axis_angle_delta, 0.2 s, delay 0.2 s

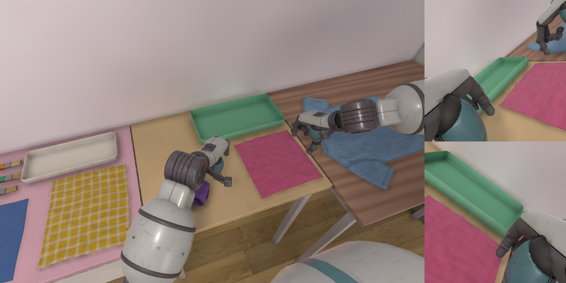R 579 -198 74, 0 1 -100, 100 7 0, 46, tips 21 13 153, 21 103 155, 8 54 93. L 569 123 90, 9 -26 -96, -81 55 -22, 46, tips 22 -12 153, 21 -103 154, 9 -54 93. Base. Camera 156 299 751, 60 -20 -77, -33 -95 -1

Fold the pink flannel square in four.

right position: 0.0 0.0 -0.1; gripper: 4.6; thumb: 0.0 0.0 0.0; index: 0.0 0.0 0.0; middle: 0.0 0.0 0.0
left position: 0.5 -5.4 -1.0; rotation: 0.36 0.27 0.89 16.6; thumb: 0.0 0.0 0.0; index: 0.0 0.0 0.0; middle: 0.0 0.0 0.0
base: 0.0 0.0 0.0
